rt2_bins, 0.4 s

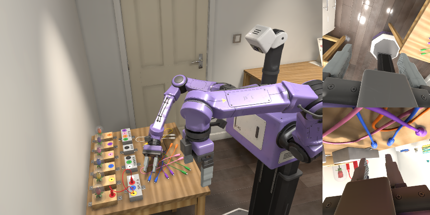R 565 -162 49, 47 70 -54, -83 55 0, 36. L 531 249 382, 0 0 -100, 0 -100 0, 94. Base. Camera 798 718 882, -30 -83 -47, -93 36 -6

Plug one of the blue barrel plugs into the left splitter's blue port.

0 129 128 127 127 129 128 189 128 128 128 128 128 128 0 128 128 128
